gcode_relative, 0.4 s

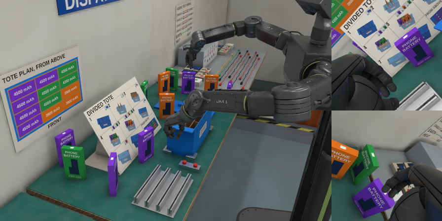R 571 -500 231, 0 1 -100, 38 -93 -1, 47, tips 13 10 104, 20 69 105, 5 69 105, -9 34 56, -18 33 50. L 564 276 222, 0 0 -100, -95 31 0, 8, tips 13 -29 104, 20 -49 105, 6 -50 105, -9 -34 56, -18 -32 49. Base. Camera 462 1233 839, 12 -87 -47, -99 -15 2

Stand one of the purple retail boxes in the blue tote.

T1 G91 G1 X1.7 Y-62.4 Z-27.5 A-0.1 B-0.2 C-13.6 S46.9
T2 G91 G1 X-0.1 Y0.4 Z0.0 A-0.1 B0.2 C0.0 S7.6
